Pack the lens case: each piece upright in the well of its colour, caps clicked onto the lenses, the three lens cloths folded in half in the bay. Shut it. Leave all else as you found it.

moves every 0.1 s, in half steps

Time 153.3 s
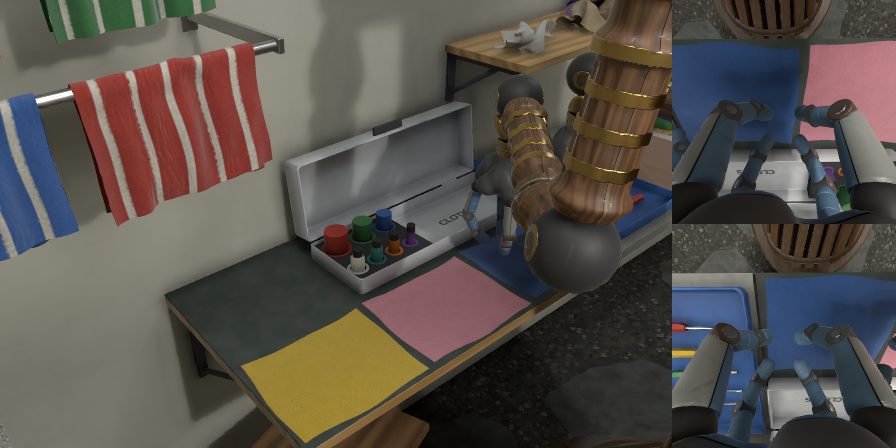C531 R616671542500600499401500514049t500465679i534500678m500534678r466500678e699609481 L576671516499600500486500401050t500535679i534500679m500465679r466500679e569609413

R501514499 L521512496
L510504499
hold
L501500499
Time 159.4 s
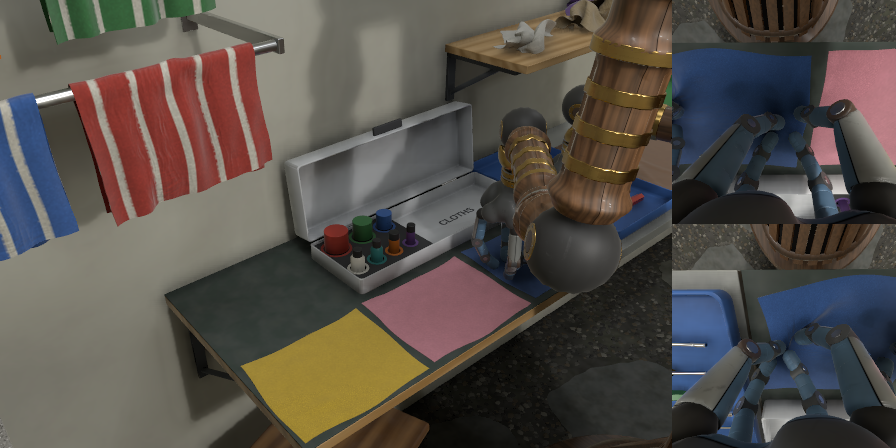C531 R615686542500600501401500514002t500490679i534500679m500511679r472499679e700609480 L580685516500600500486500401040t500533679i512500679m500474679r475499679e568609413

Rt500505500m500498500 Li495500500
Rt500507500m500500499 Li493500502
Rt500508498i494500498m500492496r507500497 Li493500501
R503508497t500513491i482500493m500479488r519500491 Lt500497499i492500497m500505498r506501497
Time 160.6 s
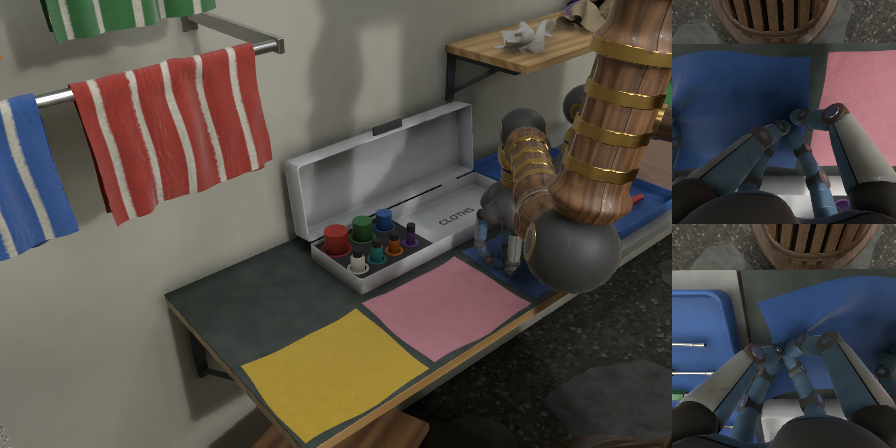C531 R615685542499600501401499514000t500494679i513500670m500509680r485500674e700609480 L580686515500600500486500401025t500526679i501500679m500481679r481500679e568609412

Lt500495500m500505500r505500500
Rm500466478 Lt500499500m500506500r506500500
Rt500523485 L501506499m500501499r506500499
Rm500466478 Lt500502500r507500499
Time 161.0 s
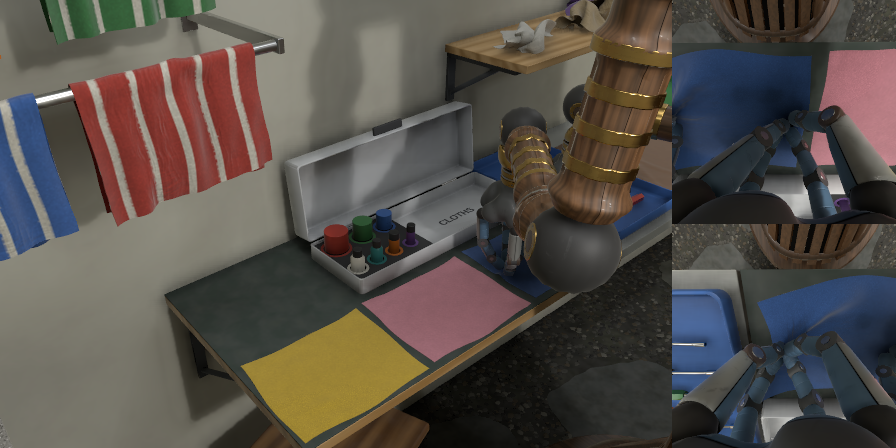C531 R615685542499600501401499514000t500494680i513500670m500508681r485500674e700609480 L580685516500600500486500401020t500523679i503501680m500484680r485501680e568609413

R506506497t500524485m500466478 L502506496i501499501m500500499r508499499
Rm500465478
Rt500525485 L503504497r510500500
R504506499t500526485i491500494m500465477r519500488 Lr510501499
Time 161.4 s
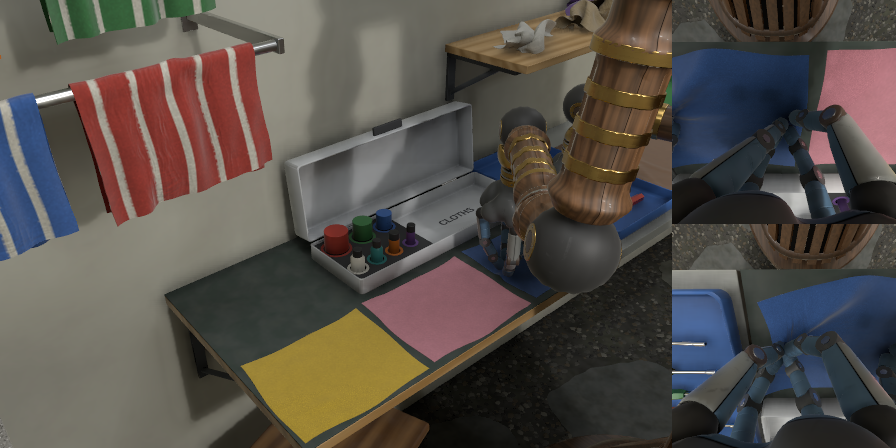C531 R615685542499600501401499514000t500493680i513500671m500507682r485500674e700609480 L579685516500600500486500401022t500524679i505500681m500483679r488499681e568609413

Rm500465477 Lt500496499i492500497m500505498r512501496
R504506499t500526485m500464476 L506508497t500489494i479500488m500516491r520501485
R504506499t500526485 L506506497t500482490i467500479m500526484r530501476
Rm500463476 Lt500483490i463499476m500527482r534500473
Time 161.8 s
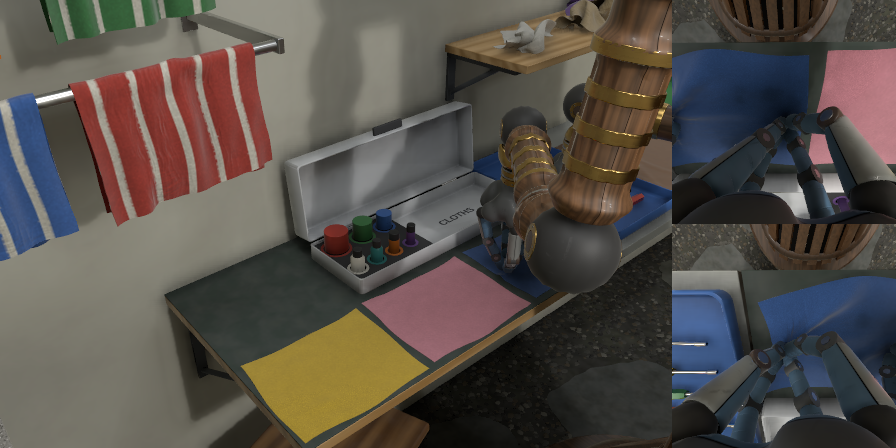C531 R615685542500600501401500514000t500494681i513500671m500507682r485501675e700609480 L579685516500600500486500401010t500517676i505501682m500487677r491500682e568609413

R504504499t500527484i490500494 L503502497t500488493r534499475
Rr520499487 Lt500504505i497498499m501500503r508499499
Lt500503505
Rm500463475r517498489 Lt500502503m501501502
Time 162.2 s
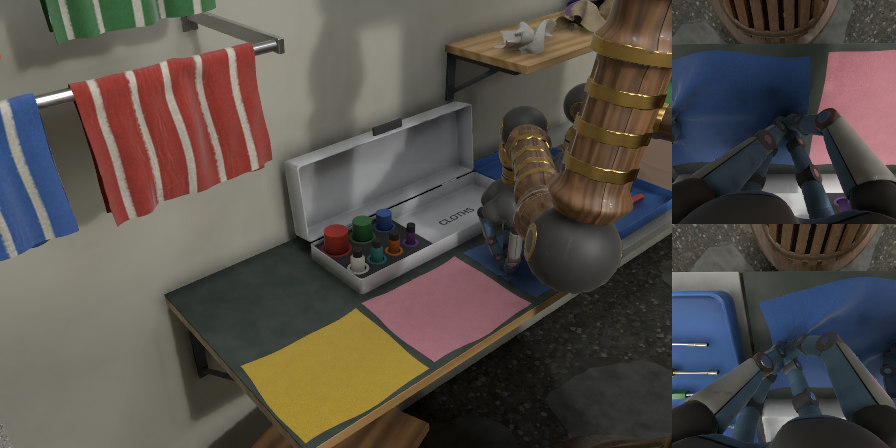C531 R616685542500600501401500514000t500494682i513500671m500507682r488502673e700609480 L580685516500600500486500401010t500517678i507502682m500487679r492501683e568609413

Lt500496501m500506500r507499497
Lt500494500m500508499
Lm500510500
Lt500493499i495499498m500512498
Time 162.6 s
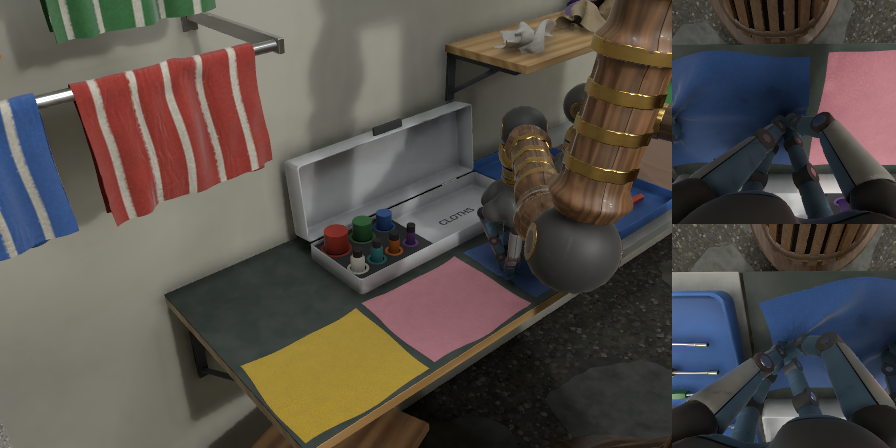C531 R616685542500600501401500514000t500494682i513500671m500507682r489502673e700609480 L580685516500600500486500401008t500515680i508501683m500487682r492501683e568609413

R501506499 L500506497t500492498
Lt500491498
R501504499 L500506497t500490497r505498497
Lt500489497
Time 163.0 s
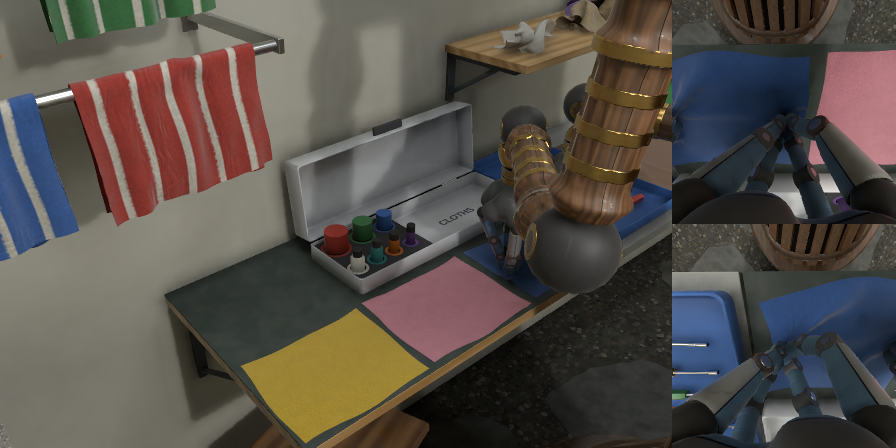C531 R616685542500600501401500514000t500494682i513500671m501507682r488502673e700609480 L580684515501600500486500401005t500514682i509501683m501489684r491501683e568609412

L500504500t500488498
Lt500485493i482499491m499520490r517499491
Lt500478486i468499482m499533482r530500483
Lt500471480i458499473m499543473r540500474
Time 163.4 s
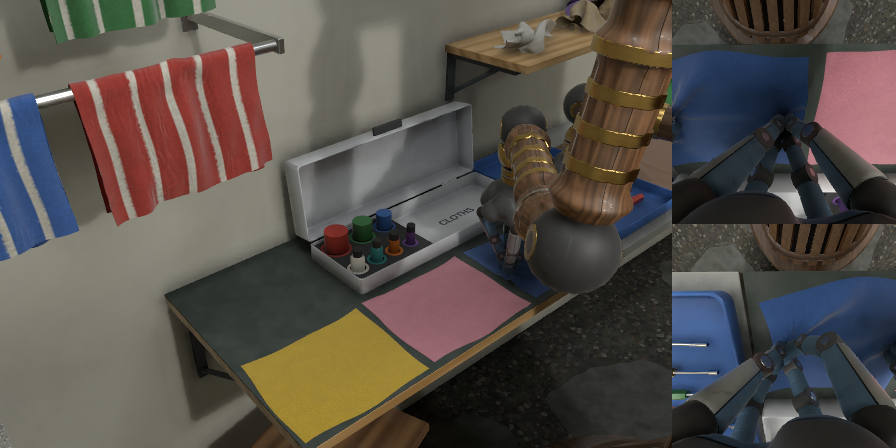C531 R616685542500600501401500514000t500494682i513500671m501507682r488502673e700609480 L580684515500600500486500401003t500512683i509501683m501489684r493500682e568609412

Li459499473
hold
Lt500472482
hold
hold
L501502499
hold
L501504499
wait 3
R501498499 L501496499
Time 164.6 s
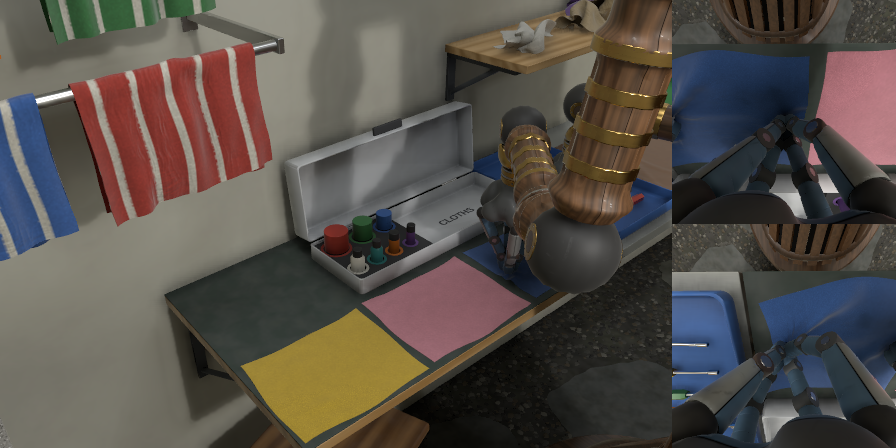C531 R616685542500600501401500514000t500494682i513500671m501507682r488502673e700609480 L580685515500600500486500401001t500512682i508502683m501491683r493501682e568609412

R501492499 L501490499
R500486500 L503486500
R501482499 L503484500
R500482497 L501482499
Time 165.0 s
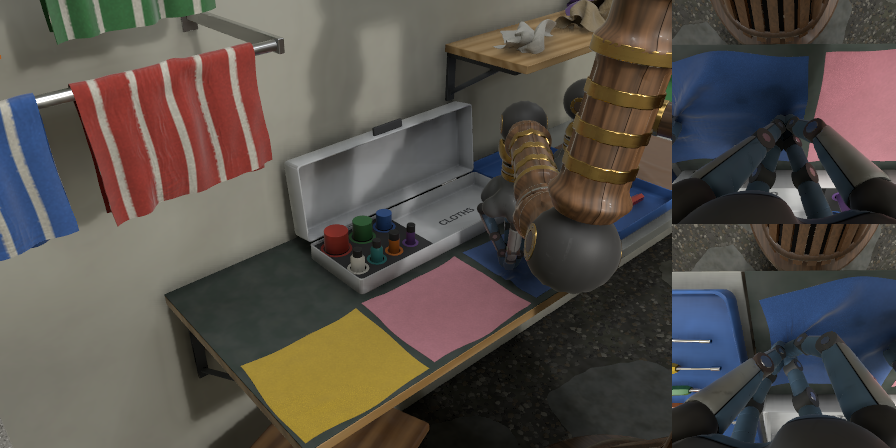C531 R616682542500600501401500514000t500494682i513500671m501507682r489502673e700609480 L580682516500600500486500401002t500512682i508502683m501491683r493501682e568609412

R500484497 L501482499
R501484499 L501484499t500494496i496498496m499505496r502499497
R501484499 L501486499i497498496m499504496r501499497
R500484500 L501484499m499504495
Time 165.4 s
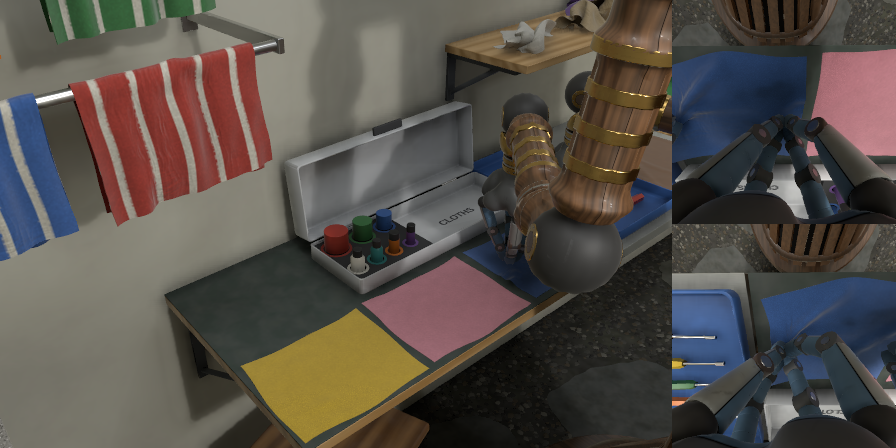C531 R616679541500600501401500514000t500494682i513500671m501507682r489502673e700609480 L580679516500600500486500401005t500512682i510500683m501488684r491500682e569609412

R500486500499500501500 L501484499t500490495i490500493m499512492r509501493
R501490499 L501490499501500501500t500493496i493501495m499510494r507501495
hold
R500500497
